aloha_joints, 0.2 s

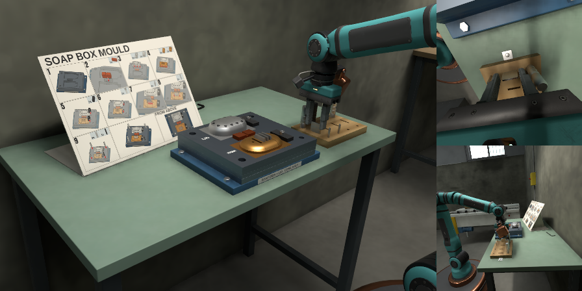R joints 15 -10 119 0 71 81, 519 -119 874, 0 0 -100, 100 -10 0, 41. Camera -72 929 1332, 62 -66 -42, -72 -69 3
[0.254, -0.183, 2.082, -0.004, 1.236, 1.417, 0.37]

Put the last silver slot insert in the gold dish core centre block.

[0.254, -0.181, 2.080, -0.004, 1.237, 1.417, 0.01]
